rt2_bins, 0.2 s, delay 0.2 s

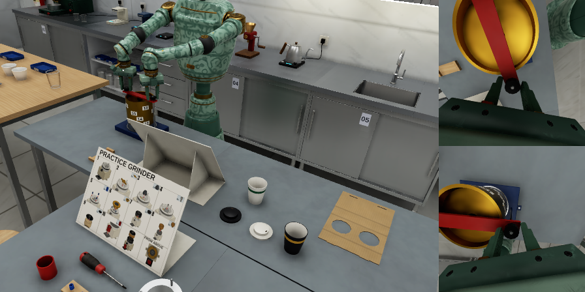R 591 -98 230, 0 -1 -100, 33 -94 1, 38. L 593 89 229, -1 0 -100, -85 52 0, 38. Base. Camera 1790 1215 939, -73 -43 -52, -54 84 5

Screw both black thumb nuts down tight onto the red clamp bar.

0 128 129 128 128 128 131 255 127 128 127 128 128 131 255 128 128 128
